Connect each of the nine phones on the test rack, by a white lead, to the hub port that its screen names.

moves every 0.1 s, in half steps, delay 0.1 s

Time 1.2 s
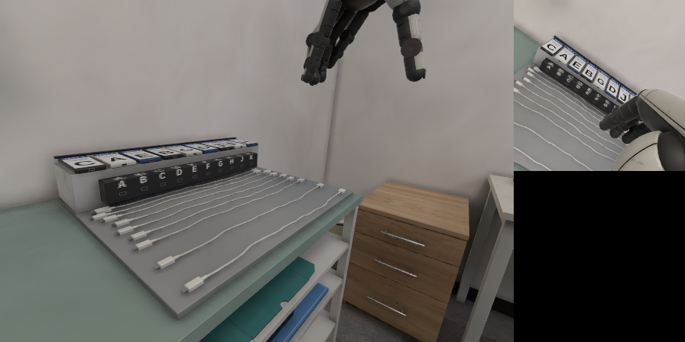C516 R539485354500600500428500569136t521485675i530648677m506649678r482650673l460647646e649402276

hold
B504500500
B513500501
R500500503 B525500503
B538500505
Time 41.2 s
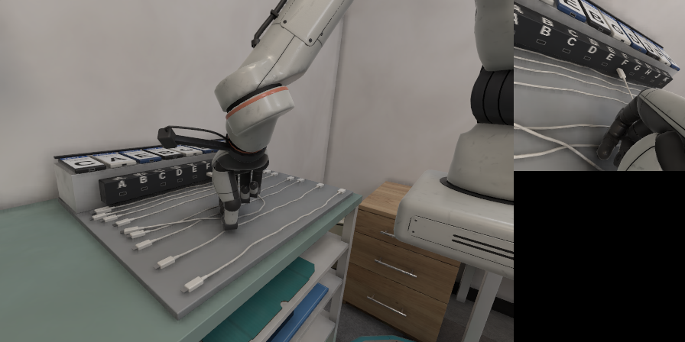C516 R487560369499600507480493598006t524547654i525587656m509562606r486557594l469555585e563418348

R501508501t501502501i500498500
Rt501504501i500496500
hold
Ri500496500
Ri500495500
hold
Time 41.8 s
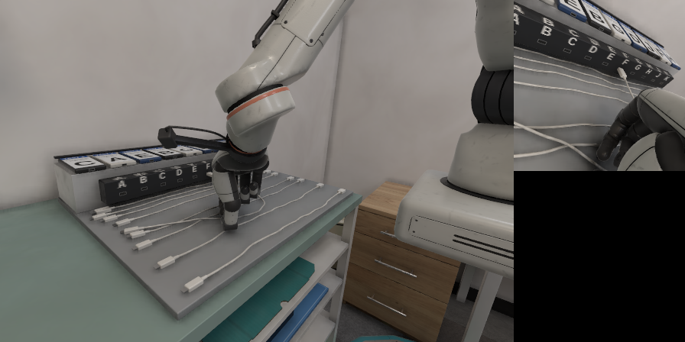C516 R487560369499600507480493598002t524549654i525583656m509561605r486557594l469555585e563418348

R503508503t501498501
Ri501495501
hold
Ri501495500
Ri500495500
Ri500495500
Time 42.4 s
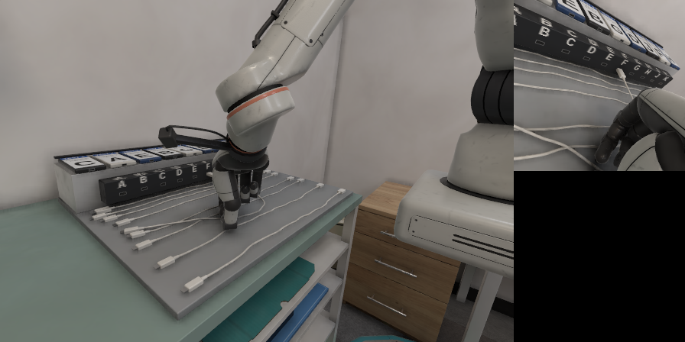C516 R487560370499600507480493598002t524547654i526579657m509561605r486557594l469555585e563418348

Ri500495500
hold
Rt501507498i501494497m500500498r500500498l501500499
Rt502515495i502488493m500500496r500500496l501501496
Rt503521491i504483489m500500495r500500496
Rt503517493i503487492m500500495r500500496l501501496
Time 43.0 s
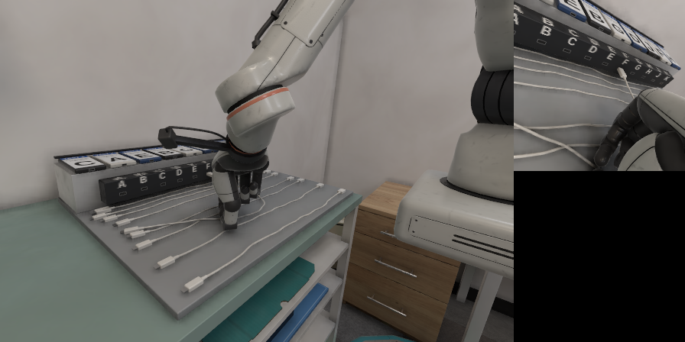C516 R487561369499600507480493598000t524554652i527572653m509561602r486557591l470556582e562418347

Rm500500495r500500496l501501496
Ri502487493m500500496r500500496
Rt503516493i503486493m500500496r500501496l500501497
Rm500500496r500501496l500501497
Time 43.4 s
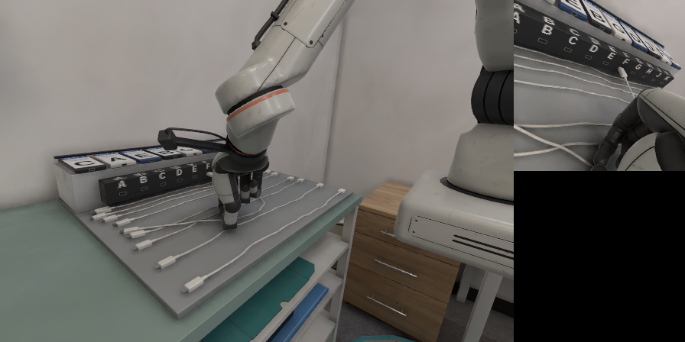C516 R487561369499600507480493598000t525554652i528572654m509561596r486557586l470557578e563418347

R503504503t502517493i502486492m500500496r500501496l500501497
R510500505t503518492i503485491m500501496r499501496l500501497
R518492505t503519492l500501497
R530482505t503519491i504484490m500502498r499502498l500501498
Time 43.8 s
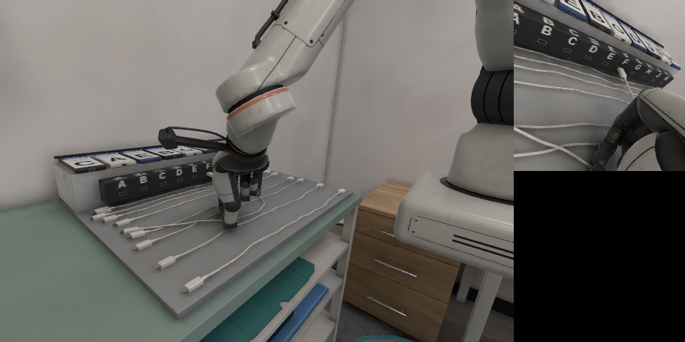C516 R488560369499600507480493598000t524555654i527571655m509562591r486558582l469558574e564417348

R535476505t503519490i503483489m500502498
R544480506r500502499
R549490506t503519490r500502499
R554496507
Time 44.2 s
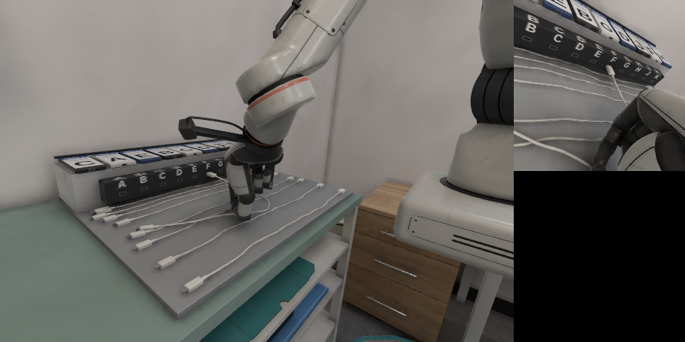C516 R496556371499600507480493598000t524555655i527572656m509564589r486560580l469559572e571413349

R555498506i503482488
R556498508t503520489
R556498508
R556498508
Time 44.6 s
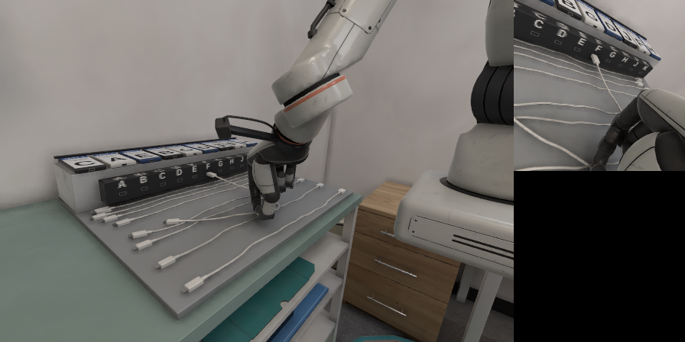C516 R508556372499600507480493598000t524556655i527572656m509564589r486561580l469559572e578409350

R554498507
R554498507
R552500506
R544504506
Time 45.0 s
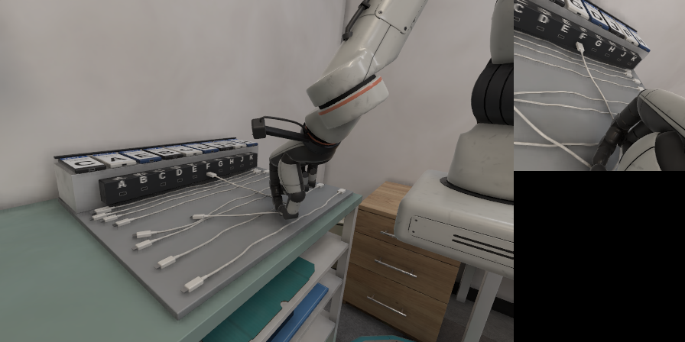C516 R520556373499600507480493598000t524556655i527572656m509564589r486561580l469559572e585406351

R531510504
R517512503
R506512503t503519489
R501508501t502513492i502489492m500499504r500499502l501499502
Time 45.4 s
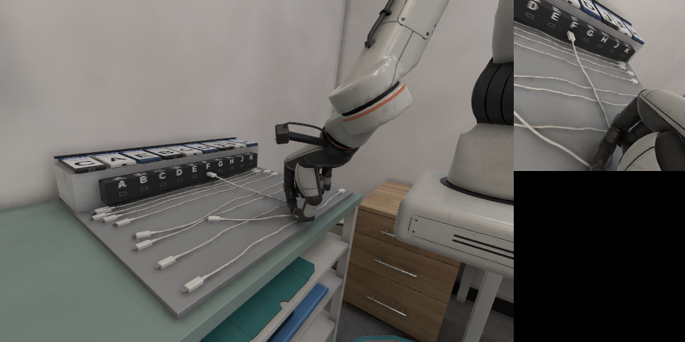C516 R525558373499600507479493598000t524556655i527572656m509564589r486561580l469559572e585406351

R501502501t501501498i500504498m500497510r500499505l501499505
Rt500492500i498513500m500498509r500495510l502496509
Rt500490500i498515500m500499512r500497511l501497509
Rt500490501
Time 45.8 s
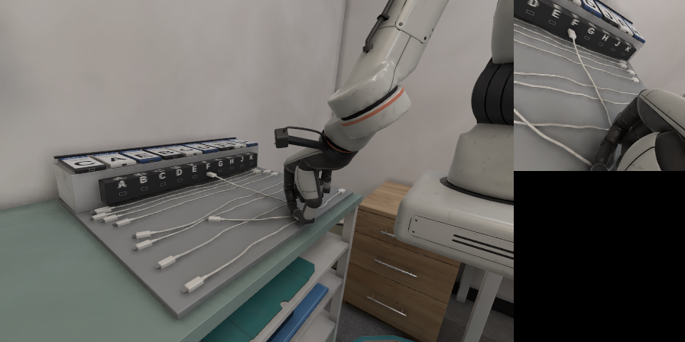C516 R525559373499600507480493598000t525553654i526580655m509562598r486557587l470556579e584406351

Rt500496501i499504501m499500506r500501504
Rl500500502
Rt500501500r500500501
hold
hold
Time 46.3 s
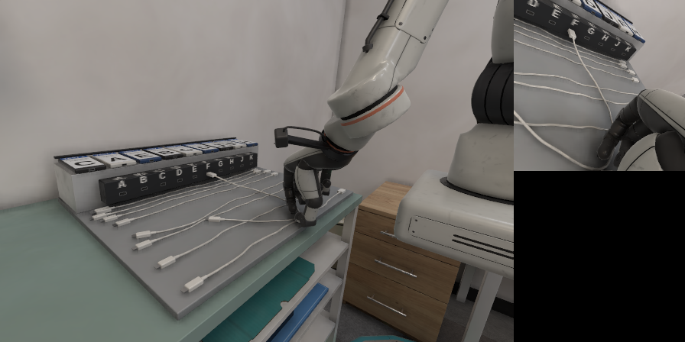C516 R525559373499600507480493598006t524547655i525587657m508561605r486557594l470555585e584406351

hold
R501498501
R501492501
R501482501
R501468501
R501456501
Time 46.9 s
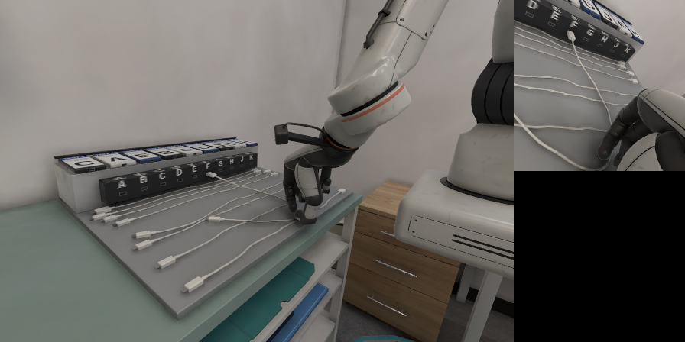C516 R525557373499600507480493598006t524547655i525587657m508561605r486557594l470555585e586406351

R501452501
R501456501
R501474501
hold
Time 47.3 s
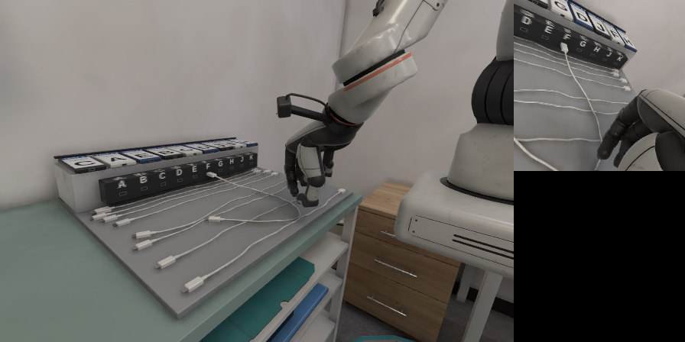C516 R525547374499600507480493598006t524547655i525587657m508561605r486557594l470555585e597403354

hold
hold
hold
R494488497500502500500i500498499
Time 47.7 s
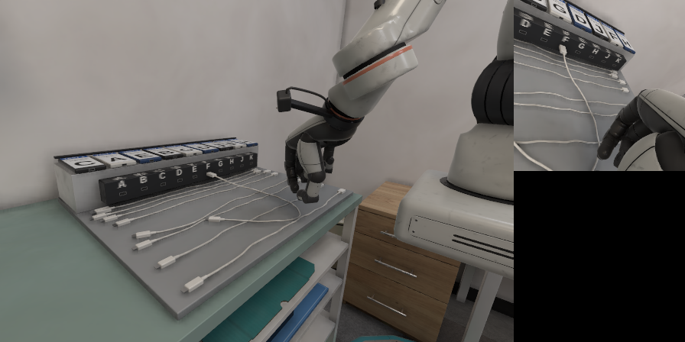C516 R525546374499600507480493598006t524547655i525587657m508561605r486557594l470555585e597402354

R485476492501508501500t501504499i501495498m500500498r500500498l500501498
R459472486501514501500t500501499i500498499m500501500r499500500l501500500
R434480482503518500500t500504498i501496498m500501498r500500498l500500498
R410498480504520499500t499500501i500500501m500501502r500500501l500500501
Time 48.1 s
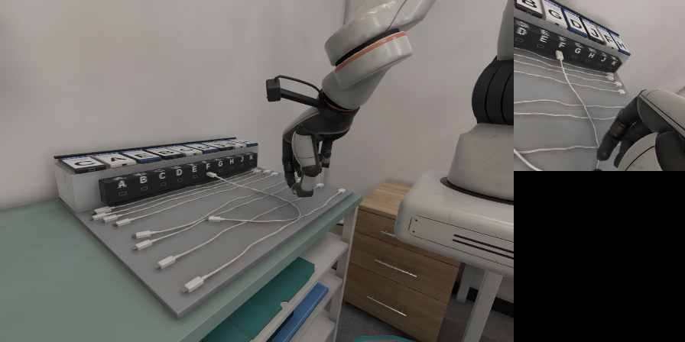C516 R521542372499600508486492599002t525549654i526585656m509561604r486557593l470556583e596403354

R399516480504520499500t500501500i501498500m500500501r500501500
R403534481503520500500t501503499i501496499m500500497r500501497l501501497
R416542486501518501500t500499500i499500500m500500501r500500501l501500501
R442540491503514503500t500498501
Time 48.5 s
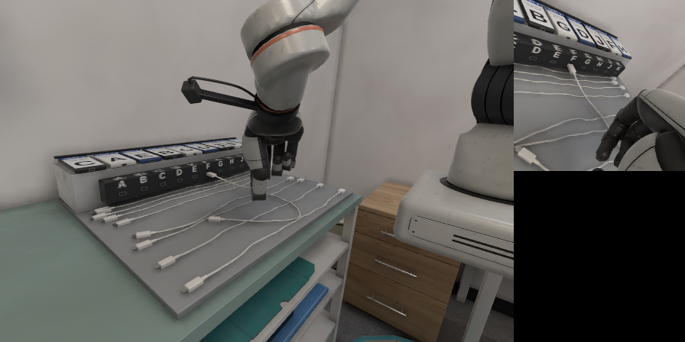C516 R498546367502599511503489599000t525551653i527582655m509562603r486558591l470556582e568415346

R469528496503508503500l500500502
R489514500500502503500l500500501
hold
hold
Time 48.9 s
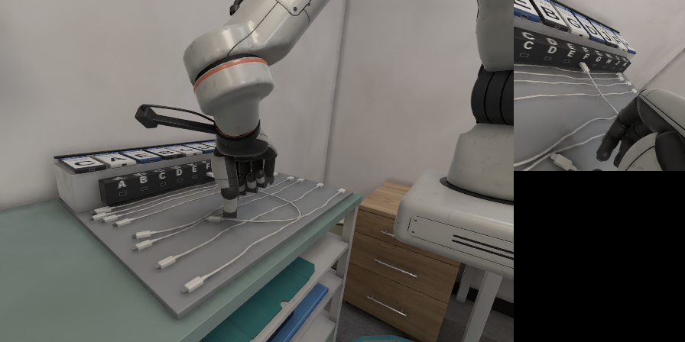C516 R491552367502599512509488599003t524549655i525584656m509562605r486557594l470556585e563419345

hold
R493510501500496500500
R486520502500492500500i501500500
R483530502500492500500m499500500
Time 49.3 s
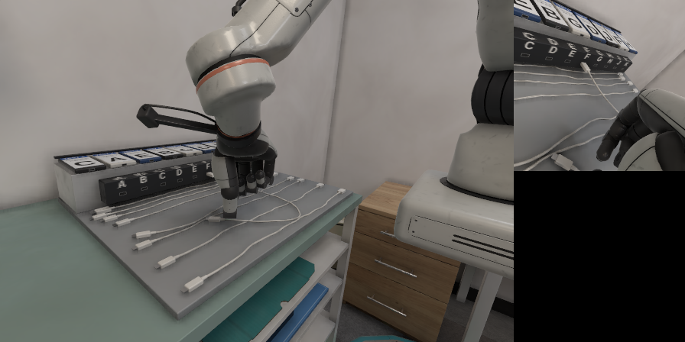C516 R490553367502599512506488599003t524549655i525584656m509562605r486557594l470556585e561420345

R483532502499492501500
R490530501499494501500i499500500m500500501
R499524501m501500500
R503516500
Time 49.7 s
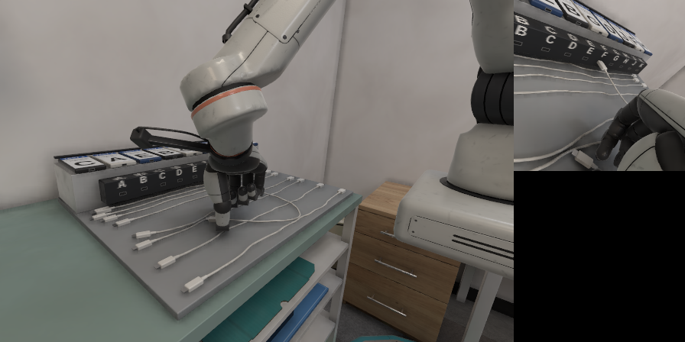C516 R487560367501599512502488599003t524549654i526585656m508562606r486557594l470556585e557423344

R504516502
hold
Rt501500502i500497500
Rt501502502i501496500
